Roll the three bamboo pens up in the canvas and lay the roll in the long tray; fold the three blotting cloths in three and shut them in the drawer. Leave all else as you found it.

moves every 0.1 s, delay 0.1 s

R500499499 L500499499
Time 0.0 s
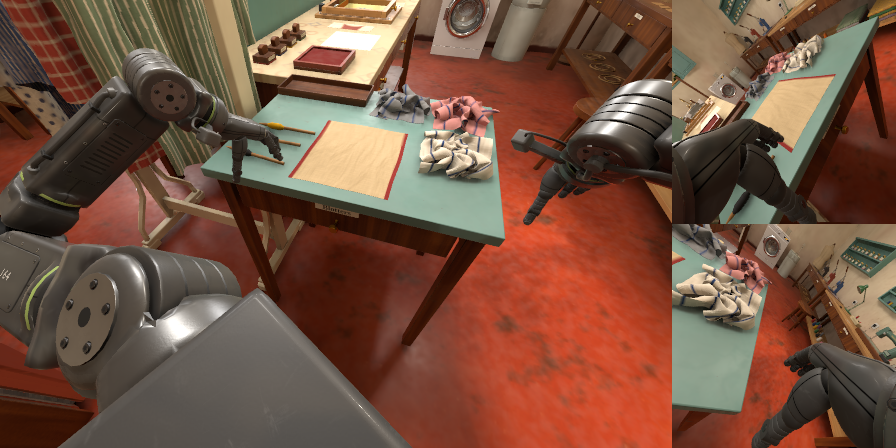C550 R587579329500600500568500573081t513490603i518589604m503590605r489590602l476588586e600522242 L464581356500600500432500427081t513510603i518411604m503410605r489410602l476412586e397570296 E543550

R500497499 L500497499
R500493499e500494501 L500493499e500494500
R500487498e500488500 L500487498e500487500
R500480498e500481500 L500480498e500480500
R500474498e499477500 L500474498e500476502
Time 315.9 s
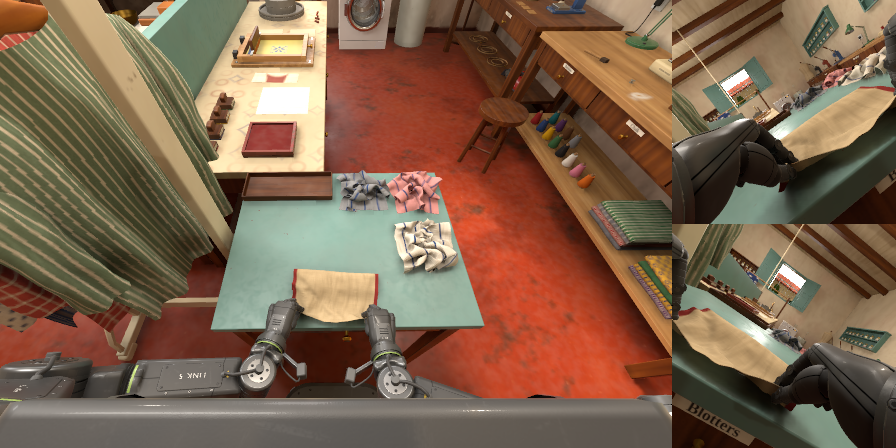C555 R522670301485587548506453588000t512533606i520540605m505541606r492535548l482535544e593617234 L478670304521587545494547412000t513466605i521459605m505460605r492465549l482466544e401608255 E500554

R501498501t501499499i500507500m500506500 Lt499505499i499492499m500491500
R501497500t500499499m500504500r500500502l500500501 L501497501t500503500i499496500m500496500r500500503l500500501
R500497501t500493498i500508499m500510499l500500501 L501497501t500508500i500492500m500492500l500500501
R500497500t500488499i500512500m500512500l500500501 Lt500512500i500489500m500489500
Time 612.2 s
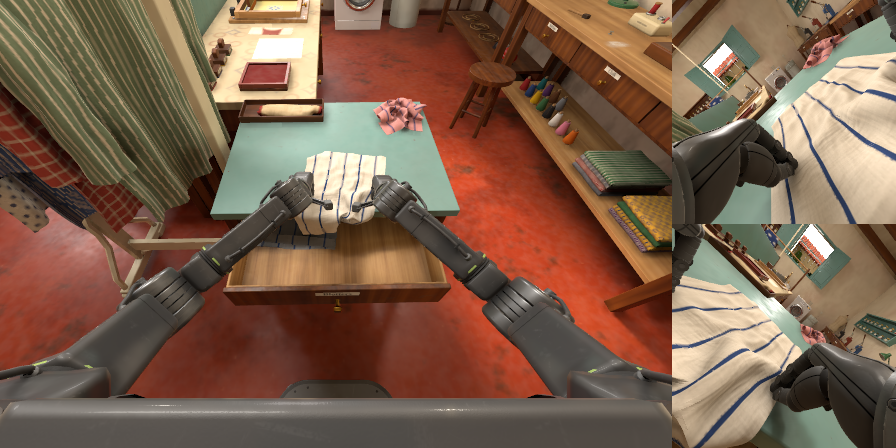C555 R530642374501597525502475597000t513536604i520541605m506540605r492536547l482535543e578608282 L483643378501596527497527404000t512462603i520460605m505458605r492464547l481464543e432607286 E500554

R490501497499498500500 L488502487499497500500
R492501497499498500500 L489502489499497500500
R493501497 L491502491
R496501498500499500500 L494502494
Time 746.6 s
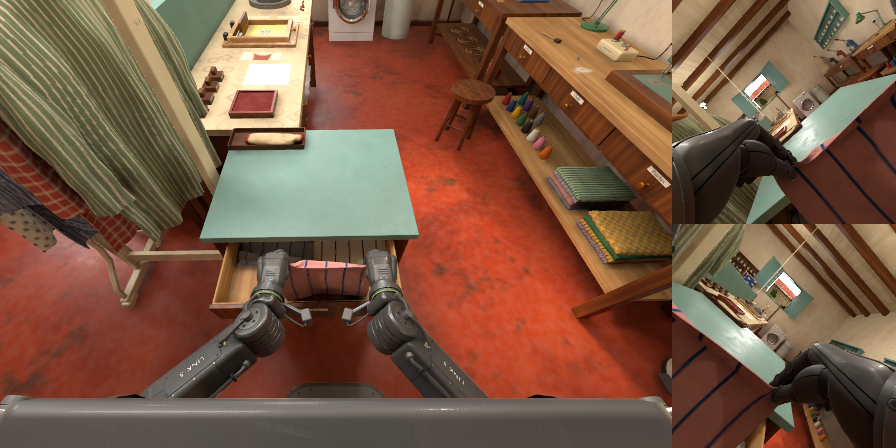C555 R523644324500585552499448585000t513533606i522541605m507543607r491536547l482535543e576624227 L472645323499585553501553415000t511466606i520456606m505455607r491464547l482465543e414619232 E500554

R500511510e500501510 L500511510
R500512510 L500512510498500500500
R500512511499500501500 L500512511498500500500
R500512511498500501500 L500512511498500500500
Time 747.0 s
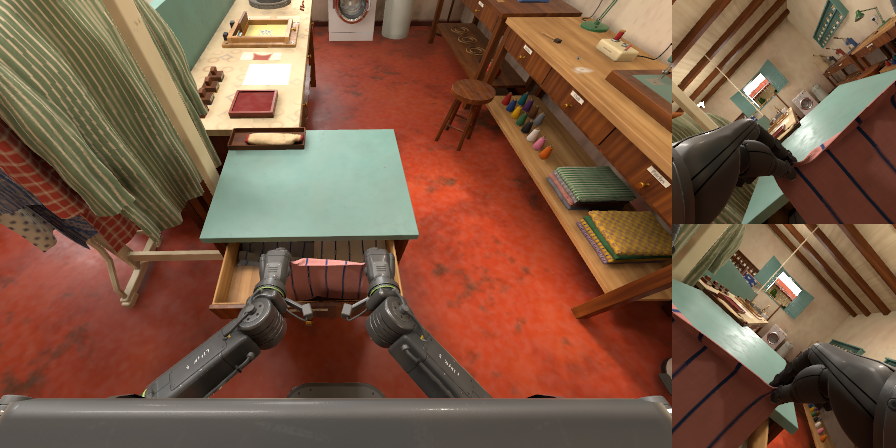C555 R523648328500585552499448585000t513533606i522541605m507543607r491536547l482535543e576625230 L471649327499585552501552415000t511466606i520456606m505455607r491464547l482465543e416620234 E500554

R500512512497500500500 L500512511498500500500
R500512511497500500500 L500512511497500500500
R500513511497500500500 L500512511497500500500
R500512511497500500500 L500512512497500500500e502501513
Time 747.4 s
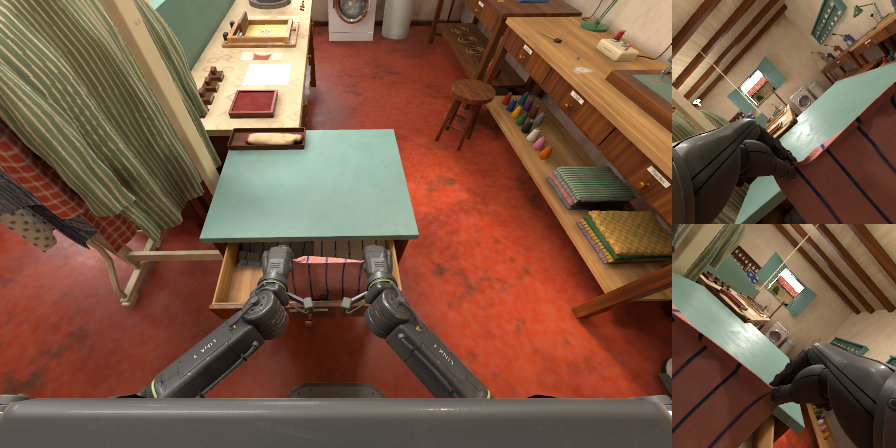C555 R523653332499587550499450587000t513534606i522541605m507543607r491536547l482535543e574625233 L471653331499587550501550413000t511466606i520456606m505455607r491464547l482465543e417621237 E500554

R500513512 L500513512497500500500
R500512512497500500500 L500513512
R500513512 L500513512497500500500
R500513512497500500500 L500513511
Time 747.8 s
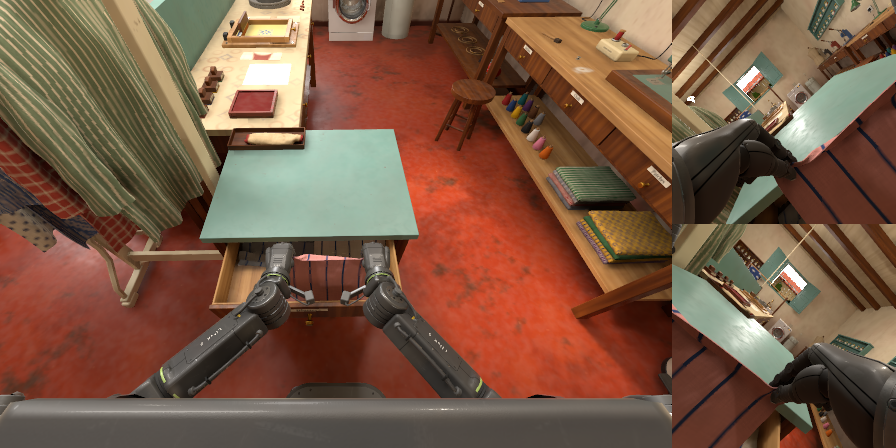C555 R523658336499588547499453588000t513534606i522541605m507543607r491536547l482535543e573626237 L471658336499588547502547412000t511466606i520456606m505455607r491464547l482465543e419621241 E500554

R500513512 L500513512497500500500
R500513512497500500500 L500513512497500500500
R501513512497499500500 L500513513497500500500
R501514512497499500500 L500514512
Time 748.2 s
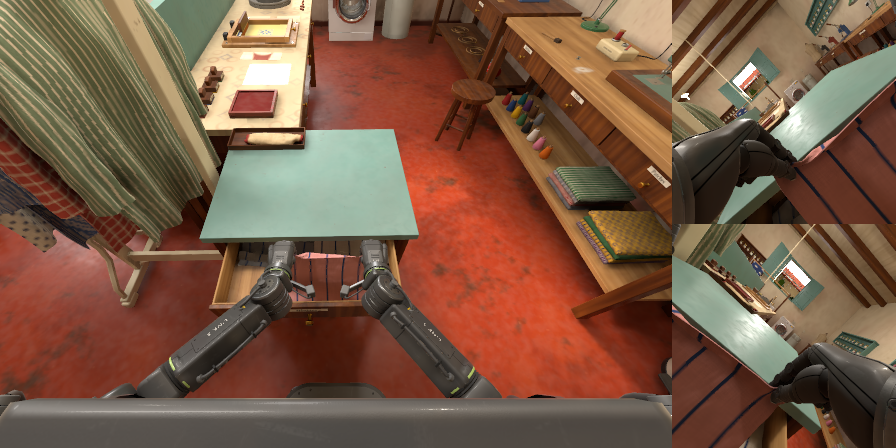C555 R523662341499590544499456590000t513534606i522541605m507543607r491536547l482535543e571626241 L471663340499590544502544410000t511466606i520456606m505455607r491464547l482465543e421622245 E500554

R501514513497500500500 L500514513498500500500
R500514513 L500514513497500500500
R499514513498500500500 L500514513497500500500
R500514513497500500500 L500514513497500500500
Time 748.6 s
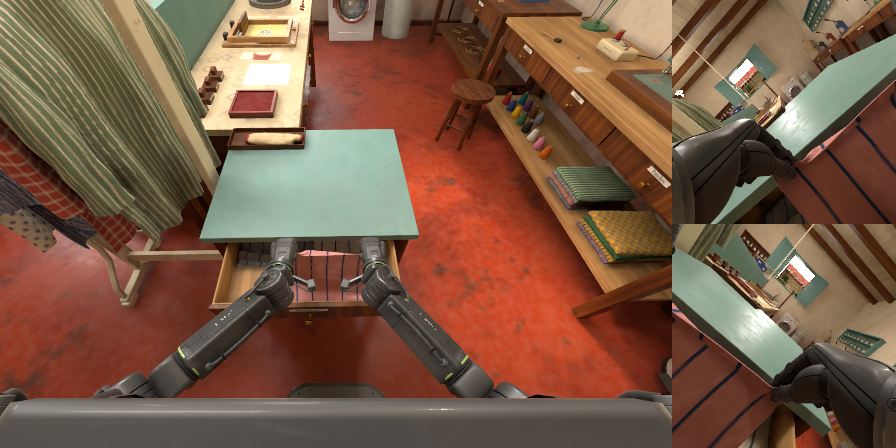C555 R523667345499591541499459591000t513534606i522541605m507543607r491536547l482535543e569626246 L471668344499591541502541409000t511466606i520456606m505455607r491464547l482465543e424622249 E500554

R500512511 L500512511
R500509509498500500500 L500509509498500500500
R500505505 L500505504
hold
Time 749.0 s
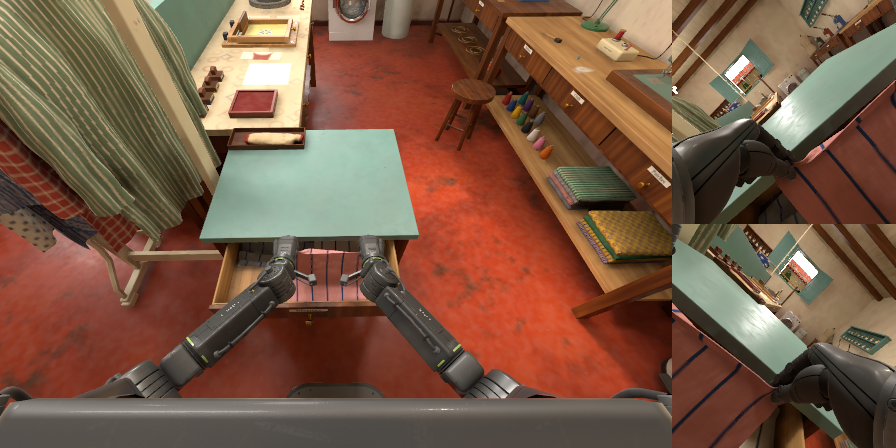C555 R523672349499592538499462592000t513534606i522541605m507543607r491536547l482535543e566626250 L471673349499592538502538408000t511466606i520456606m505455607r491464547l482465543e426622253 E500554

hold
hold
hold
R500503499 L500503500
R500506499499500500500 L500506499
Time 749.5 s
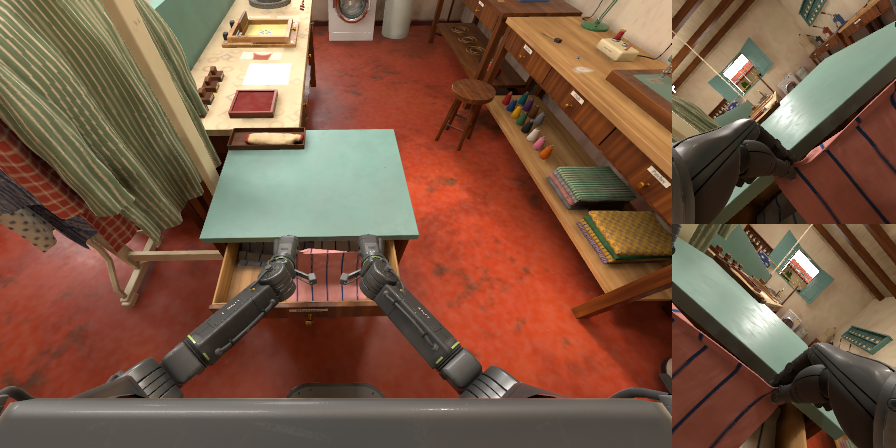C555 R523673350499592538498462592000t513534606i522541605m507543607r491536547l482535543e566626251 L471673349499593537502538407000t511466606i520456606m505455607r491464547l482465543e427622253 E500554

R500511498 L500510499499500500500e502500503
R501513497498500500500 L501513497e502500503
R501514497498500500500 L501514497498501499500e502500503
R500514496497500500500 L501514496497501499500e503500502
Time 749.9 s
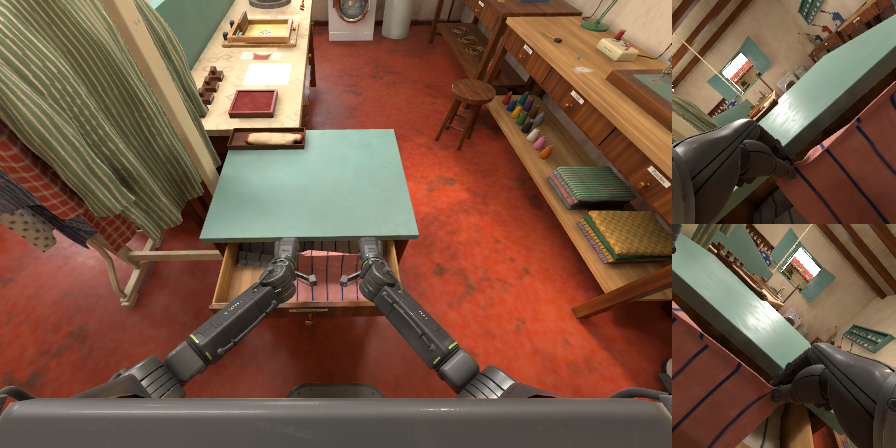C555 R523677349499593537499463593000t513534606i522541605m507543607r491536547l482535543e565626251 L471677349499593537502537407000t511466606i520456606m505455607r491464547l482465543e427622254 E500554

R500513495496500500500 L500513495496500500500e503500501
R500512492496500500500 L500512493496500500500
R500511491495500500500 L500511490496500500500
R501510488495500500500 L500510488495500500500
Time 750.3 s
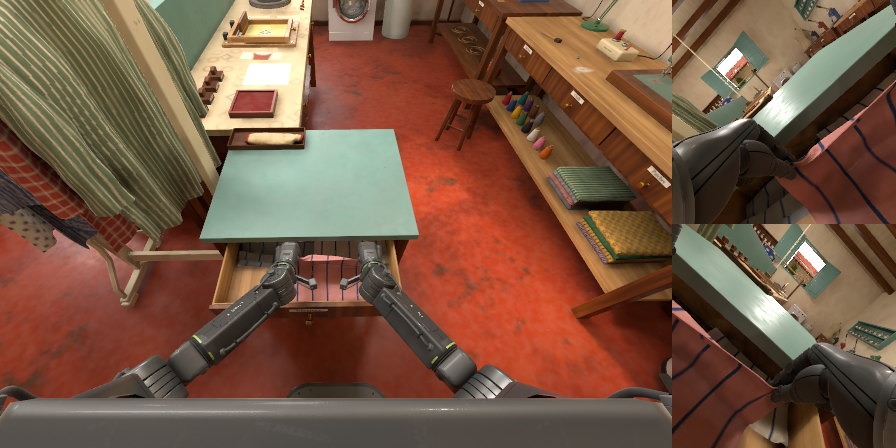C555 R523681348499595533498467595000t513534606i522541605m507543607r491536547l482535543e564626252 L471682347500595533501533405000t511466606i520456606m505455607r491464547l482465543e428623254 E500554

R501510487495500500500e505500499 L500510487495500500500
R501510486495500500500 L501510486495500500500
R500510486495500500500 L501510486495500500500
R500510486495500500500 L500510486495500500500
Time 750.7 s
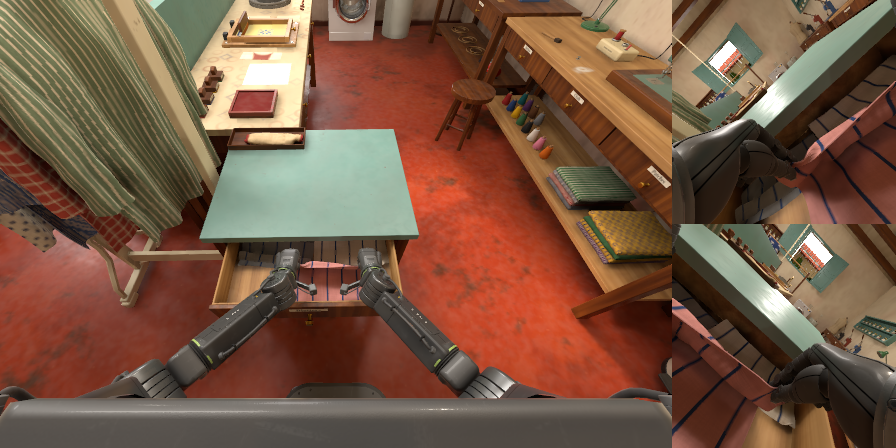C555 R523685343499596527498473596000t513534606i522541605m507543607r491536547l482535543e565626251 L471686343500596527501527404000t511466606i520456606m505455607r491464547l482465543e428623253 E500554

R500510486495500500500 L500510487495500500500
R500510487494500500500 L500510487494500500500
R501511488493500500500 L500511488493500500500
R501511489492500500500 L500511488492500500500
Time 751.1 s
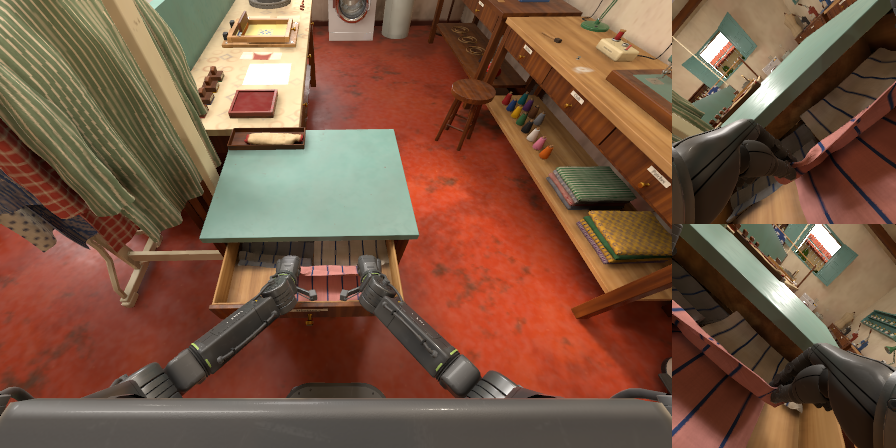C555 R523689339499598520499480598000t513534606i522541605m507543607r491536547l482535543e566626249 L471689338500598521501521402000t511466606i520456606m505455607r491464547l482465543e428623252 E500554

R501511489491500500500 L500511489491500500500
R500511489491500500500 L500511489491500500500
R500511489491500500500 L500511490491500500500
R500511489491500500500 L500511490491500500500
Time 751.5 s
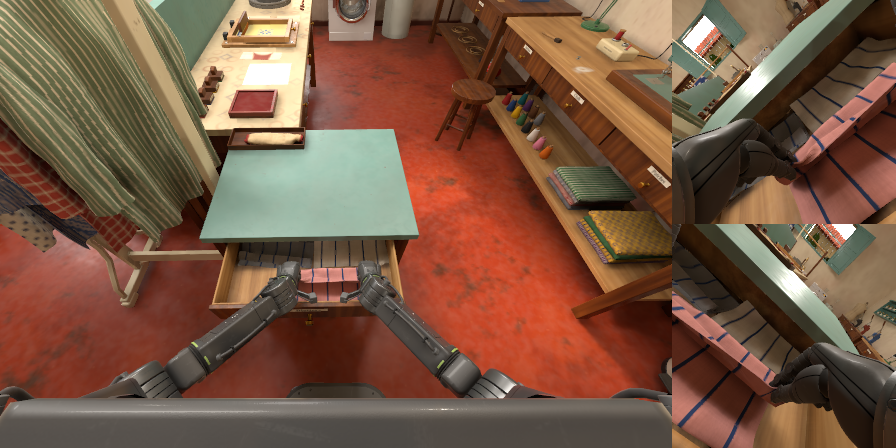C555 R523693335500599510499490599000t513534606i522541605m507543608r491536547l482535543e566626250 L471694334500599511501511401000t511466606i520456606m505455607r491464547l482465543e427623252 E500554

R500511490491500500500 L500511490490500500500
R500511490491500500500 L501511490490500500500
R500509492492500500500 L501509491492500500500
R500507493493500500500 L500507493494500500500
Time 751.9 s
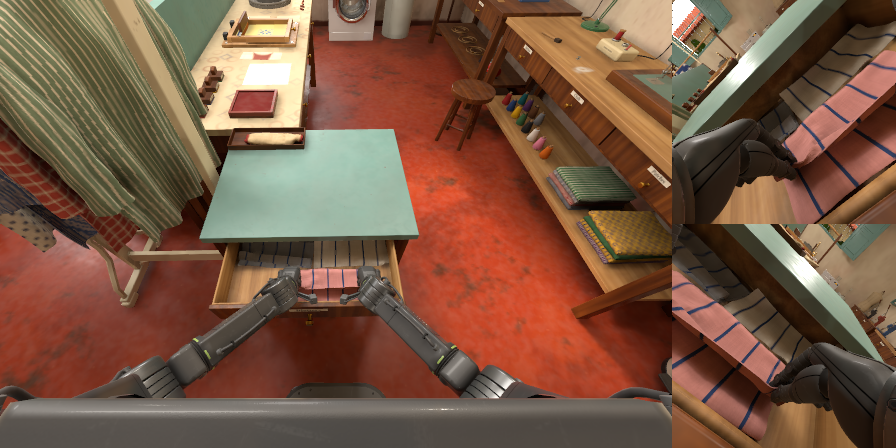C555 R523697331500600500499500600000t513534606i522541605m507543608r491536547l482535543e566626251 L471698330500600499502499400000t511466606i520456606m505455607r491464547l482465543e428622254 E500554

L500504496
R501502497 L500502498498500500500
hold
hold
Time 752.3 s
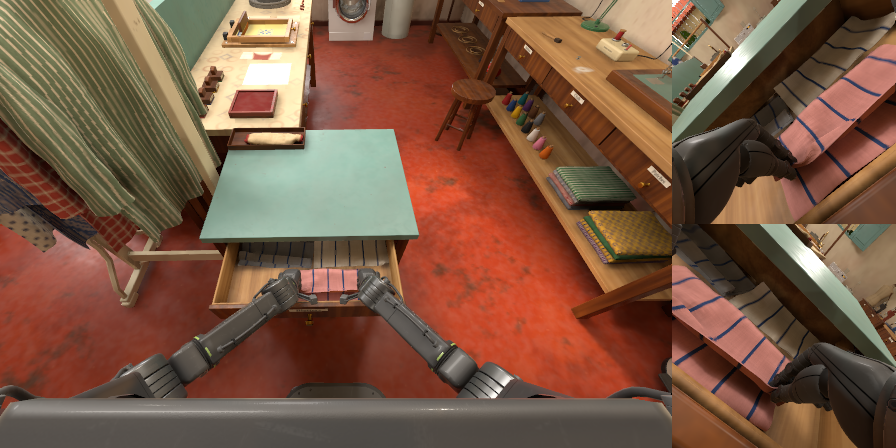C555 R523699330500600495499505600000t513534606i522541605m507543608r491536547l482535543e566625252 L471699329500600495502495400000t511466606i520456606m505455607r491464547l482465543e428622255 E500554

hold
Rt502523492m497488494 L500499499t503477492m499510495
R500500499t501516495i496495498m497493495r500500501l500500501 Lt502483495i499506497m500506496r500500501l500500501
R500500498499500500500t500503498i498503500m499501497r500499505l500499503 L500499498499500500500t502496498i500499499m500499498r500501505l501502505
R500500497498500500500t500494499i499511501m500508498l501497505 L500499497498500500500t501505499i500492500m501494499l500501505
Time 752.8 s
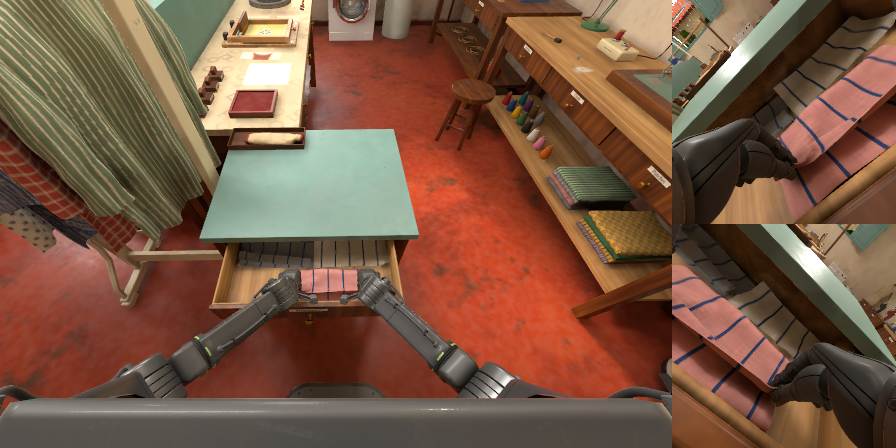C555 R523699330500600495499505600000t512535606i521542606m505544607r491536547l481535543e566625252 L471699329500600495502495400000t511467606i520456606m505455607r491464547l481465543e428622255 E500554

R500500497497499499500t501500499i499502500m500498498r500498507l501498506 L500499496497500500500t501498499i500499500m500504499r500502507l501502505
R500500497496499499500t500496498i499502499m500502499 L500499496496500500500t501503498i500496498m500499499l500501503e496497505
R500500497496500500500t500493499i499505499m500506500 L500498496496500500500t501507499i500493499m500494500l501501502
R500499497495500500500t500487500i500512500m500514500 L501498496495500500500t500514499i500487499m500486499
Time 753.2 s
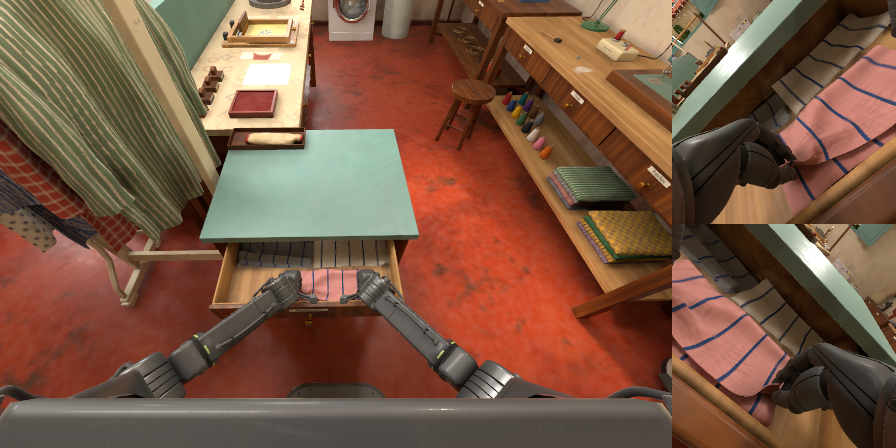C555 R523699329501600491498509600001t513532604i520547605m505546605r491533555l482533549e566625253 L471699328500600491502491400002t512468605i520453605m505454605r491467555l482467549e428622256 E500554

R500499496494500500500 L501498496494500500500t500512500m500488500
R500498496494500500500i500507500 L501498496494500500500i500494500l500500501
R500498496494500500500t500497500 L501498497494500499500
R500498497495500500500 L500499497495500500500
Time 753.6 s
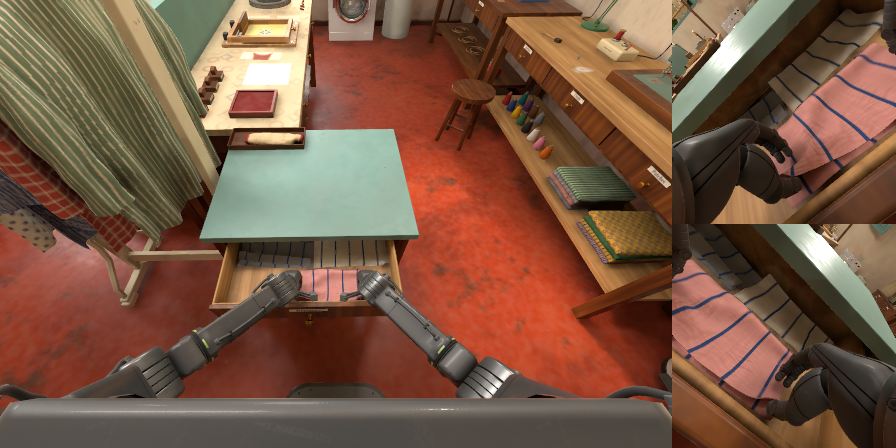C555 R523699327500599484498516599026t512521605i520558605m505559605r491533555l482533550e566625254 L471699327500599484502484401027t513480604i520441605m505441605r491467555l482467550e427621257 E500554

R500499497495500500500 L500499497496500500500
R500499498497500500500 L500499498497500500500
hold
hold
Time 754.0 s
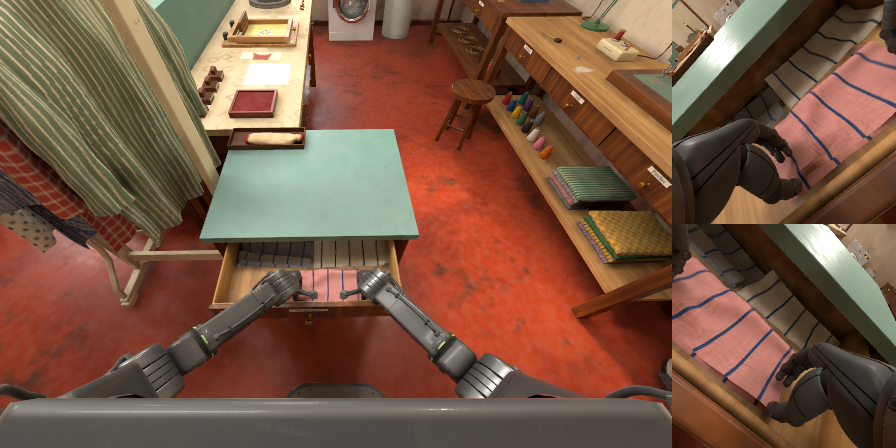C555 R523699327500598479498521598027t513520604i520559605m505559605r491533555l482533550e566625256 L472699326500598480502480402028t513481604i520441605m505440605r491467555l482467550e427621258 E500554

hold
R501495500501500500500t500498500i500502500m500501500 L500495500501500500500t500501500i500498500m500499500
R501490500503500500500 L500490500503500500500
R501483500504500500500 L500482500505500500500
R500476499506500500500t500503500i500497500m500497500e511499493 L500476499506500501500t500503500i500497500m500497500
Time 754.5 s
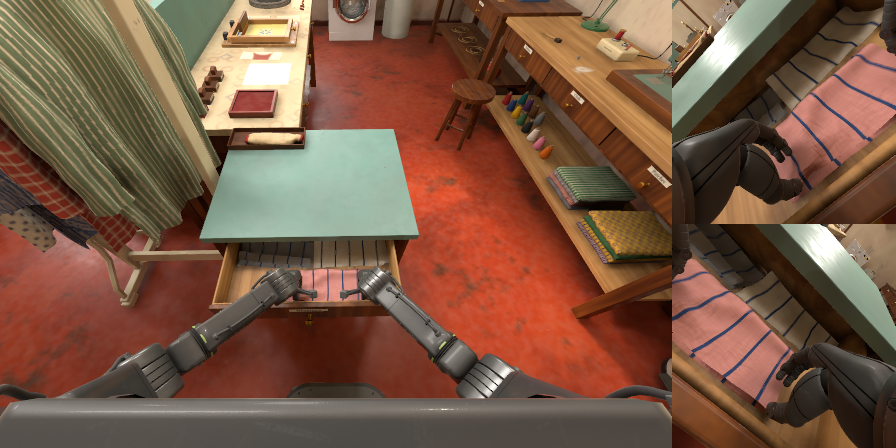C555 R523698327501598480498520598028t512519604i520560605m505560605r491533555l482533550e566625255 L472698326501598480502480402029t513481604i520440605m505440605r491467555l482467550e426621258 E500554

R499469498509500500500t500505500i500495500m500495500 L499469497509500501500t500508500i500493500m500492500
R498463495513500501500m500496500 L498464495512500500500
R496457492517499501500t500504500i500499500 L495457491515500500500
R495453487519498501500t500501500i500499500 L492453488517500500500
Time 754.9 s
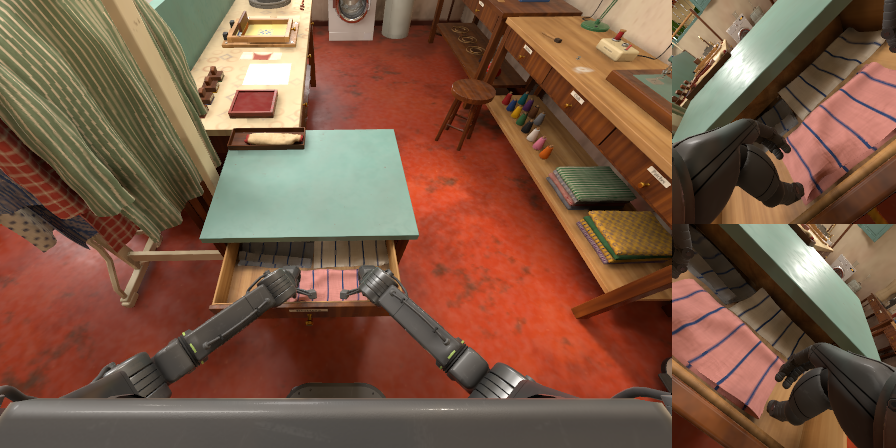C555 R523688327500599490498510599021t513522604i520557605m505556605r491533555l482533550e571625251 L471688326500600490502490401041t512487604i520434605m506433605r491467555l482467550e422620254 E500554

R492454484520498501500t500504499i500498499m500498499 L489453484518500500500e472491473
R491459482520498501500t500502500i500498500m500498500 L488459482518501500500t500502500i500498500m500498500
R490469482521498501500t500504500i500496500m500496500 L488469481517501500500t500507500i500492500m500493500
R489478482521497502500m500496501e505499470 L488479481516502500500t500513500i500487500m500488500
